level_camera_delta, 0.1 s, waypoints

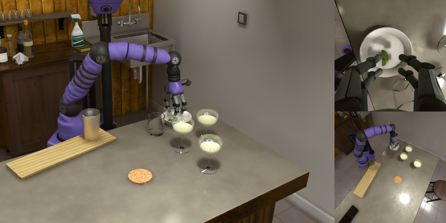R 70 930 1872, 8 99 -12, 51 -15 -85, 38, tips 19 -27 147, 18 27 146, -18 27 147, -18 -26 146. Camera 994, 1 45 89, 100 -3 0

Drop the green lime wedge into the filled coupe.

R492512506513508507499t500500500i500500500m500500500r500500500
